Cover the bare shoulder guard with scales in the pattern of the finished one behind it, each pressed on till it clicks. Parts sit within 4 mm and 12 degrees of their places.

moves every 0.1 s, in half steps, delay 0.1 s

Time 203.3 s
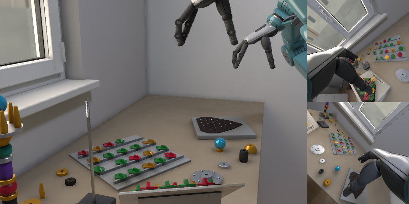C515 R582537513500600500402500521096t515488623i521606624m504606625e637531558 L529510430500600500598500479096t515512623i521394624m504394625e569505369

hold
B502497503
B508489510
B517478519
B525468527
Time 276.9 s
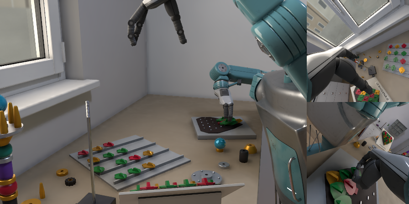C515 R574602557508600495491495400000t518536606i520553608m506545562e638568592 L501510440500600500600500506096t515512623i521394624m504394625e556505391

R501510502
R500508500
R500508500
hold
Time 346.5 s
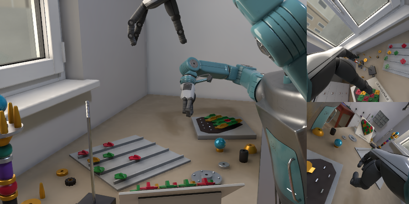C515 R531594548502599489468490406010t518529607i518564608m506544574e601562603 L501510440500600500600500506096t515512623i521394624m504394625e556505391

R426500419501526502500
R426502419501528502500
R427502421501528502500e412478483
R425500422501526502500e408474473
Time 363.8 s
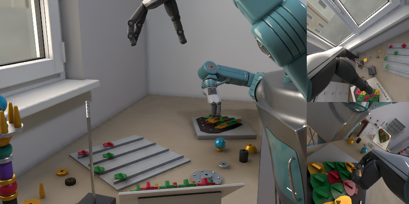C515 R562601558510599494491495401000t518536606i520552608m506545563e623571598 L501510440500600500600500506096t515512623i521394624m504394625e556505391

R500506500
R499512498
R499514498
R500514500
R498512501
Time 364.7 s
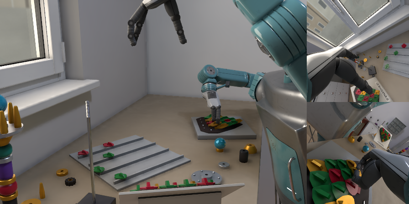C515 R562605557510599494491495401000t518536606i520552608m506545563e624570598 L501510440500600500600500506096t515512623i521394624m504394625e556505391

hold
hold
R500502500t500503499i500497499
Rt499500500i500499500
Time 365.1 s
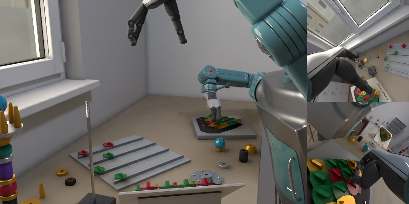C515 R562605557510599494491495401000t518536606i520552608m506545563e624570598 L501510440500600500600500506096t515512623i521394624m504394625e556505391

R500502500t500499500i500501500
Rt500498500i500502500
Rt500497500i500503500
R498498501t500496501i500503500
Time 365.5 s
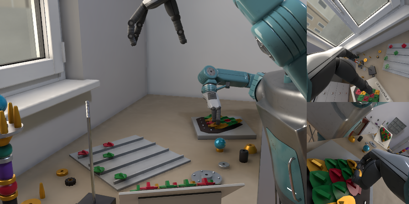C515 R562605557510599494491495401000t518535606i519554608m506545563e624570598 L501510440500600500600500506096t515512623i521394624m504394625e556505391

R490496502497500503500t500492501i499508499m500499504e492508501
R479496502495498504500t500491501m500499507
R467498493496498506500t499492501i499505500m500498507
R464502484493500505500t499494501m500500506
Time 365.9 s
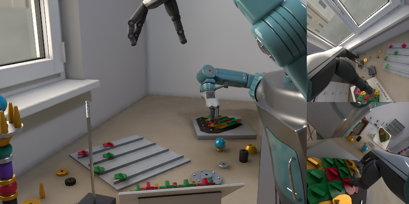C515 R560605557508599493492493401009t518528606i519561607m506543568e623571599 L501510440500600500600500506096t515512623i521394624m504394625e556505391

R474504482494500507500t499499500m500500505
R489506487496500506500t500504500
R497514493497500503500t500507498
R499520498t500506499
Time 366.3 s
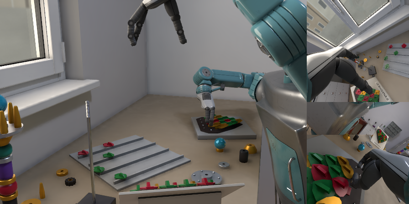C515 R555606554504599489492490401010t517528607i518562608m506543574e619570600 L501510440500600500600500506096t515512623i521394624m504394625e556505391

R500524500t500503500
R501524502t500501500
R500528500
R499530498t500499504
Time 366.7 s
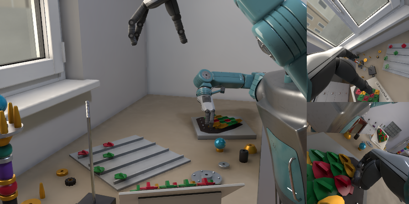C515 R555608554504599489492490401004t517533602i518562608m506543574e619570600 L502510440500600500600500506096t515512623i521394624m504394625e556505391

R500528496t500498505
R500526496t500497507
Rt500496508
Rt499495509
Rt499494509
R500514494t499490511i500502500
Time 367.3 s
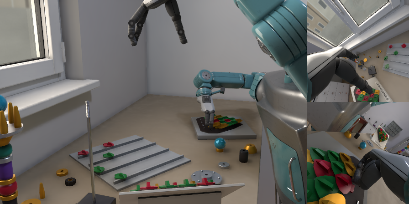C515 R555609555504599490492491401002t518535601i518562608m506543574e619570600 L502510440500600500600500506096t515512623i521394624m504394625e556505391

R500490494t498489511i499502500e496508500
R493462492497500499500t498488510
R480436488498504501500
R460432475498510501500t500500499
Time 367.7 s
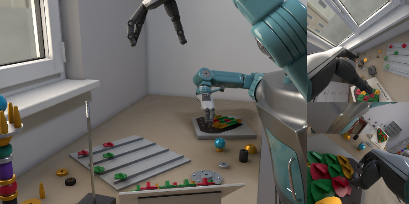C515 R554605554504599490492490401012t517526611i518564608m506543574e618571600 L501511439500600500600500506096t515512623i521394624m504394625e556505391

R433452459498514501500t501505495
R412476450500518500500t501506495
R406490446500520500500t501504496
R406498444500522500500
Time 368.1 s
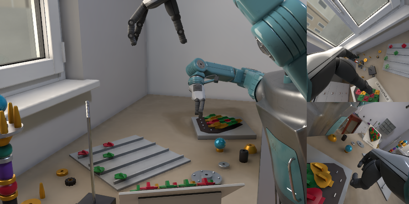C515 R542595546503599489482490402011t517528608i518564608m506543574e604565603 L501510440500600500600500506096t515512623i521394624m504394625e556505391

R406500444500524500500
R404502445501526502500
R404502445499526503500
R406500444499526503500e414472477
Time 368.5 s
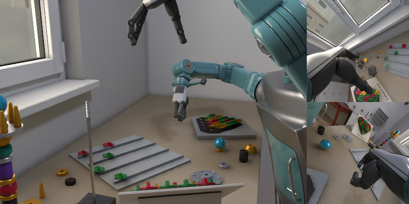C515 R522594535502599489467491406009t518530606i518564608m506543574e585559602 L501510440500600500600500506096t515512623i521394624m504394625e556505391

R406500444501528502500e416468470
R404500445501528504500e415468462
R404502445501528502500
R404500445501528502500
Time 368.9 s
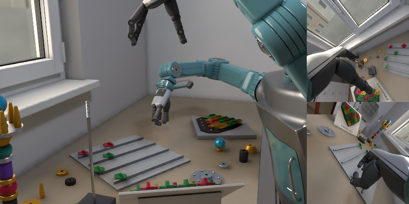C515 R502594523500599489450491414009t518530606i518564608m506543574e567553596 L501510440500600500600500506096t515512623i521394624m504394625e556505391

R404500445501526502500
R404502445501526502500
R404502445501526502500e429476433
R404504445501524502500
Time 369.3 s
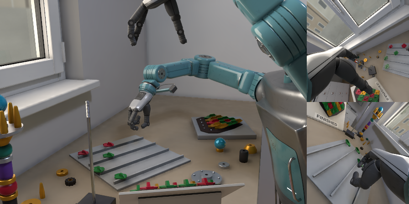C515 R485594513498599490436491423009t518530606i518564608m506543574e550549585 L501510440500600500600500506096t515512623i521394624m504394625e556505391

R404510447501522504500
R413526452501520502500
R430540463501516502500
R454546475501512502500
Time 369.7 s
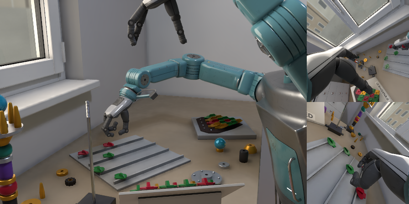C515 R463597500496600491424491436009t518530606i518564608m506543574e536547569 L501510440500600500600500506096t515512623i521394624m504394625e556505391

R476544488501508502500e484510474
R490532497501506502500
R496516501
hold
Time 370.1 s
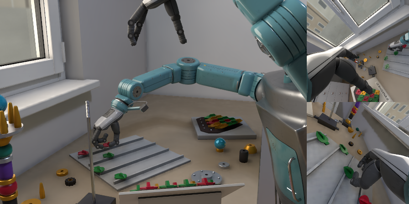C515 R457605497495600491420491441009t518530606i518564608m506543574e532549562 L501510440500600500600500506096t515512623i521394624m504394625e556505391

hold
hold
R506508493497500499500t500501500i501497500
R513516484495500498500t500503500i501495500
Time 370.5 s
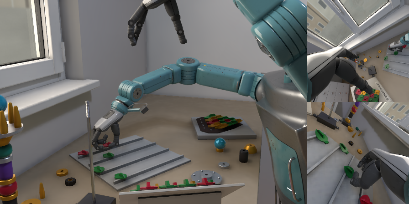C515 R457606497495600492419491441009t518530606i518564608m506543574e532550562 L501510440500600500600500506096t515512623i521394624m504394625e556505391

R515520483495502498500t500503500i501495500
R512516487496502500500t500503500i500495500
R507510491t500503500i500495500
R503506497t500503500i500495500
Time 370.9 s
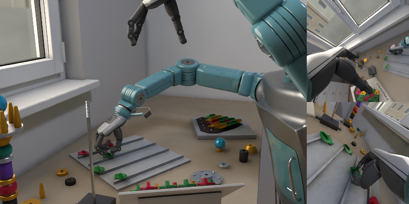C515 R459609493496599488419489442002t518533607i518558608m506543574e532551563 L501510440500600500600500506096t515512623i521394624m504394625e556505391

Rt500503500i501495500
Rt500503500i501495500
Rt500503500
Rt500500499i500499499
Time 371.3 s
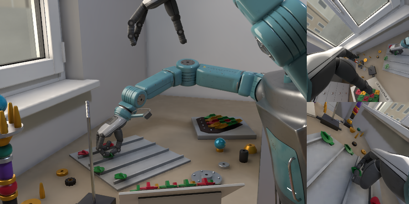C515 R460610493496599488419489442000t518536607i519553609m506543574e532551563 L501510440500600500600500506096t515512623i521394624m504394625e556505391

Rt500502498i500497497m500500498
R500496500t501504497i501495496m500500497
R500486500m500500497
R503470501500498500500t501506497i501494497m500500497
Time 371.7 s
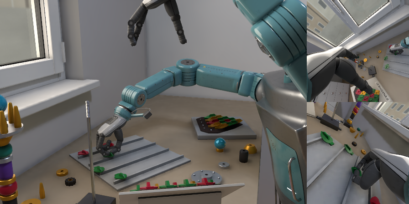C515 R460609493496599488419489442000t518536606i519553608m506543572e532551563 L501510440500600500600500506096t515512623i521394624m504394625e556505391

R508452503499496498500m500500497
R525444514499492498500m500500497
R551444527500486500500m500500497
R575456540502482499500e549480565
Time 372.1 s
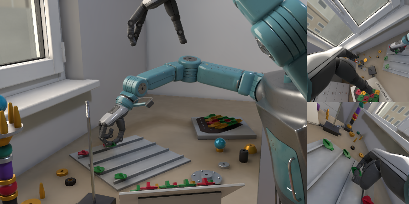C515 R463599495497599488421490439000t518536606i519552608m506543568e534548565 L501510440500600500600500506096t515512623i521394624m504394625e556505391

R590472549501480497500m500500497e557486570
R597488553501478497500
R603498555501476497500
R603502555501474497500m500501498
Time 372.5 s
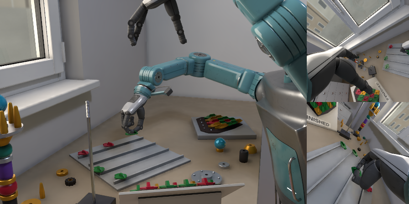C515 R482594505498599488431490428000t518536606i519552608m507543565e545546580 L501510440500600500600500506096t515512623i521394624m504394625e556505391

R603502555500474496500
R603502555500472496500
R603502555500472496500
R603500555500472496500
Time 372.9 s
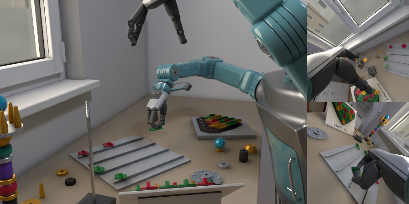C515 R503594516502599489446491416000t518536606i519552608m507544563e561551593 L501510440500600500600500506096t515512623i521394624m504394625e556505391

R602500553503472497500
R602500553503472497500
R603502555500472496500
R603502555500472496500
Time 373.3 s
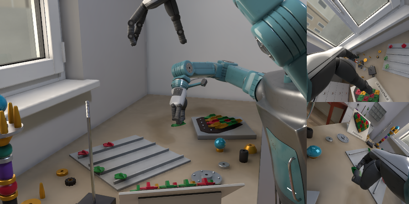C515 R525594528505599491463493407000t518536606i519552608m507544563e580557601 L501510440500600500600500506096t515512623i521394624m504394625e556505391

R603502555500474496500e593532509
R603500555503476497500e593540503 Le498504501
R603502555503478497500e597544495
R597504551501480497500e589542487
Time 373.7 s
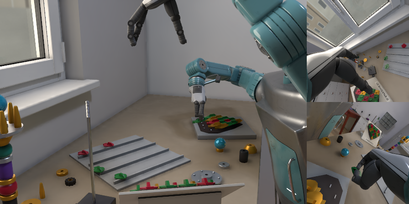C515 R546594539507599493480494402000t518536606i519552608m507544563e600564603 L501510440500600500600500506096t515512623i521394624m504394625e556506391

R586510544500484496500
R562518534500488496500
R535526519
R514526508
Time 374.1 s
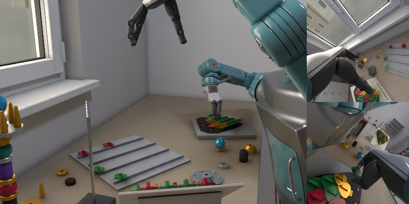C515 R562597547509599493490494401000t518536606i519552608m507544563e617572600 L501511440500600500600500506096t515512623i521394624m504394625e556505391

hold
R501504502500498500500
hold
R500500500
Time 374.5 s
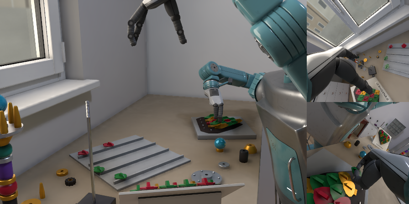C515 R563599548510599494491495401000t518536606i519552608m507544563e620572599 L501510440500600500600500506096t515512623i521394624m504394625e556505391

R500502500
R498510501
R499518503
R499520503
R498518501
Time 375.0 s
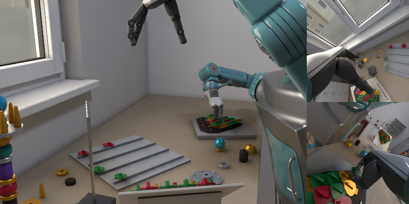C515 R562601548510599494491495401000t518536606i519552608m507544563e620572599 L501510440500600500600500506096t515512623i521394624m504394625e556505391

R498514501
R500510500
R502508499
R502506499
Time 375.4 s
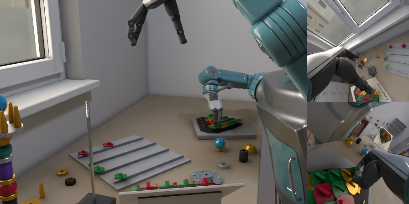C515 R562605548510599494491495401000t518536606i519552608m507544563e621572599 L501510440500600500600500506096t515512623i521394624m504394625e556505391

R500504500
hold
hold
R500504500t500503499i500497499
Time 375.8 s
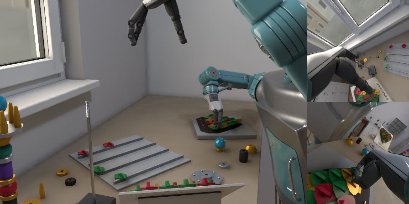C515 R562605548510599494491495401000t518536606i519552608m507544563e621572599 L501510440500600500600500506096t515512623i521394624m504394625e556505391

Rt499500500i500499500
R500504500t500499500i500501500
Rt500498500i500502500
Rt500497500i500503500e500506500
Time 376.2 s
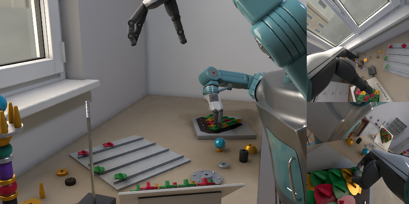C515 R562605548510599494491495401000t518536606i519553609m507544563e621572599 L501510440500600500600500506096t515512623i521394624m504394625e556505391

R498500501t500496501i499503500
R490498502498500501500t500492502i499508499m500499504
R479498502495500504500t500491502m500500506
R467500493494500507500t499491501m500500506
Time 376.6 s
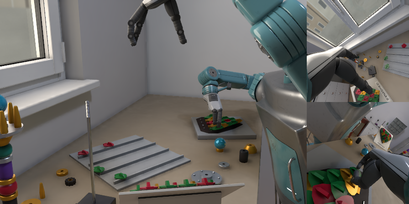C515 R561605548510599494491494401004t518532606i518559608m507544565e620572599 L501510440500600500600500506096t515512623i521394624m504394625e556506391

R462504485494500507500t499494500i500501500m500500506
R474506482495500504500m500500505
R489508487495500504500t500503500m500499503
R497514493t500506499m500500502
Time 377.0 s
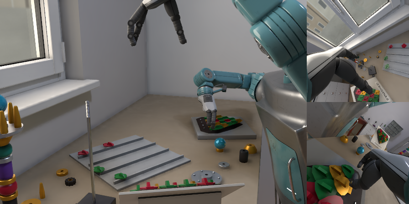C515 R555606545506599490491491401013t518525607i518562608m507543573e615571601 L501510440500600500600500506096t515512623i521394624m504394625e556506391

R499520498499500503500
R500522500t500504500e505508496
R500528500t500503500
R500530500
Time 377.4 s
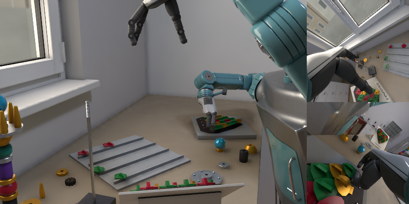C515 R555608545504599489491490401006t517532603i518562608m507543574e616571600 L501510440500600500600500506096t515512623i521394624m504394625e556506391

R499532498t500501503
Rt500499505
R500528496t500498507
Rt499496508
Rt499495509
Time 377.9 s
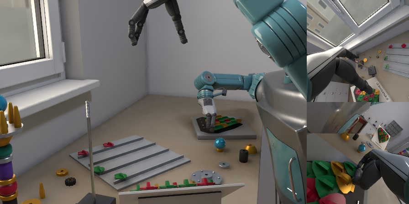C515 R555609545504599491491491401003t518535600i518562608m507543574e616571600 L502510440500600500600500506096t515512623i521394624m504394625e556506391

Rt499494509
R500514494t498490511i499502500
R500490494t498489512
R492462495497500499500t498488511i500502500
R476436494497504499500
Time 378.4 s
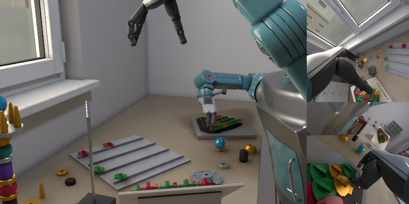C515 R554607544504599490491491401009t517530609i518564608m507543574e616571600 L501511439500600500600500506096t515512623i521394624m504394625e556506391

R451434489498510501500t500499499
R422454481500516500500t501505495
R401476476500520500500t501506494
R392492475500522500500
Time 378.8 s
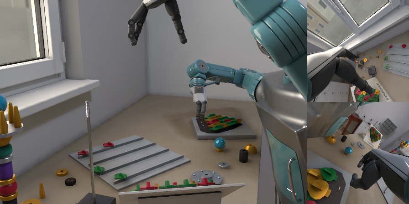C515 R542595542504599489483490402012t517527609i518564608m507543574e605567603 L501510440500600500600500506096t515512623i521394624m504394625e556506391

R392498475501524502500
R392500475501526502500
R389500474501526502500e417468485
R389502474501528502500e417466480
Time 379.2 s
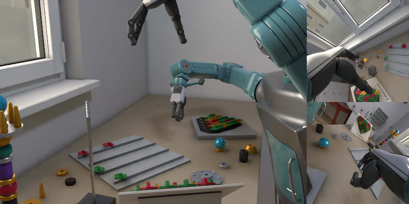C515 R520595536502599489466491406009t517529607i518564608m507543574e586559602 L501510440500600500600500506096t515512623i521394624m504394625e556506391

R392502475501528502500e422464474
R390502476501528502500
R390502476501528502500
R392502475501528504500
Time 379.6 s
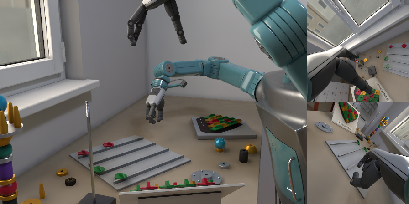C515 R499595532501599489451491413009t517529607i518564608m507543574e569552597 L501511440500600500600500506096t515512623i521394624m504394625e556505391

R392500475501528504500
R390500476501526502500e425478445
R390506476501526502500
R390512476501524502500
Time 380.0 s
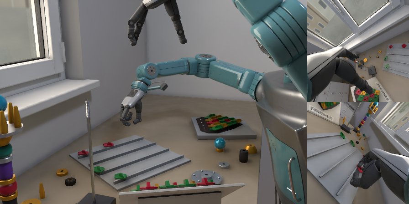C515 R474595526498599490434491425009t517530607i518564608m507543574e553548587 L501510440500600500600500506096t515512623i521394624m504394625e556505391

R401526478501520502500
R421540483501518502500
R447546490503514501500
R473544496501508502500
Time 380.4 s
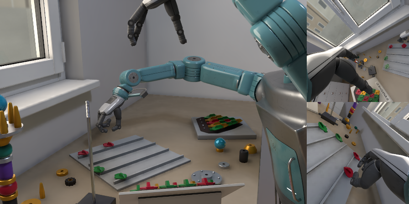C515 R455601521497600491424492435009t517530607i518564608m507543574e540549574 L501510440500600500600500506096t515512623i521394624m504394625e556505391

R489534500501504502500e495506493
Re499498498
R500504500
hold
